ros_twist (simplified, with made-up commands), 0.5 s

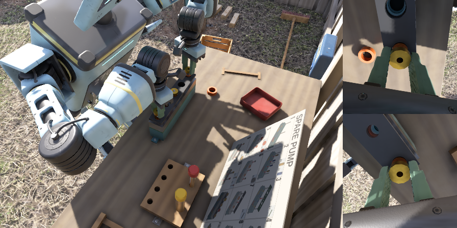R 397 -91 137, 0 0 -100, 94 -33 0, 27. L 377 149 137, 0 0 -100, -97 24 0, 27. Base. Camera 735 -527 784, -35 53 -77, 84 54 -1

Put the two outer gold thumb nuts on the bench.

right_twist: {linear: {x: -0.007, y: -0.089, z: 0.009}, angular: {x: -0.01, y: 0.00, z: -0.51}}
right_gripper: {position: 0.000}
left_twist: {linear: {x: -0.031, y: 0.094, z: 0.015}, angular: {x: 0.00, y: 0.00, z: -0.51}}
left_gripper: {position: 0.000}
cmd_vel: {linear: {x: 0.000, y: 0.000}, angular: {z: 0.000}}
